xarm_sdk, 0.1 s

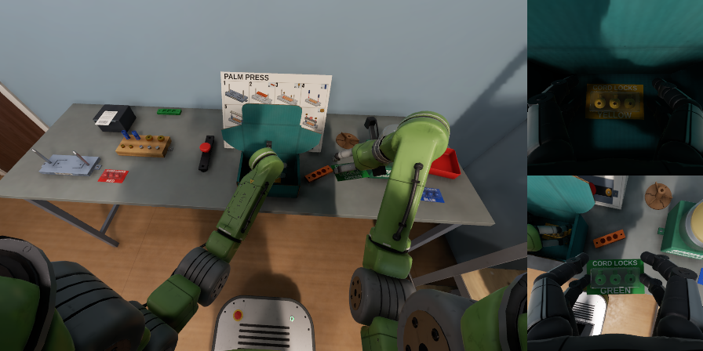R 514 -235 203, 47 11 -88, 22 -98 0, 72, tips 18 -44 147, 18 44 146, -18 45 147, -18 -45 147. L 605 9 31, 56 -2 -83, -4 -100 0, 104, tips 18 60 147, 18 -60 147, -18 -60 147, -18 59 147. Base. Head 3 54. Camera 105 3 694, 58 3 -81, 5 -100 0
right.set_servo_cartesian([514.1, -235.1, 202.6, -180.0, -28.7, 12.8])
right.set_gripper_position(487)
right.move_thumb(18.4, -44.0, 146.9)
right.move_index(18.4, 44.1, 146.5)
right.move_middle(-18.4, 44.5, 146.7)
right.move_ring(-18.4, -44.9, 146.8)
left.set_servo_cartesian([605.2, 9.3, 30.7, -179.8, -34.1, -2.6])
left.set_gripper_position(701)
left.move_thumb(18.4, 60.3, 146.9)
left.move_index(18.4, -59.7, 146.8)
left.move_middle(-18.4, -60.0, 146.6)
left.move_ring(-18.4, 59.5, 146.6)
base.move(0.0, 0.0, 0.0)
head.move(3.0, 54.4)

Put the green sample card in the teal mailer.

right.set_servo_cartesian([514.2, -233.8, 202.7, -180.0, -28.7, 12.8])
right.set_gripper_position(489)
right.move_thumb(18.4, -44.2, 146.9)
right.move_index(18.4, 44.4, 146.5)
right.move_middle(-18.4, 37.2, 146.1)
right.move_ring(-18.4, -37.7, 145.7)
left.set_servo_cartesian([602.1, 9.6, 54.8, -179.7, -34.1, -2.6])
left.set_gripper_position(705)
left.move_thumb(18.4, 60.5, 146.9)
left.move_index(18.4, -60.1, 146.8)
left.move_middle(-18.4, -60.1, 146.5)
left.move_ring(-18.4, 59.6, 146.5)
base.move(-0.1, 0.0, 0.0)
head.move(2.9, 54.4)
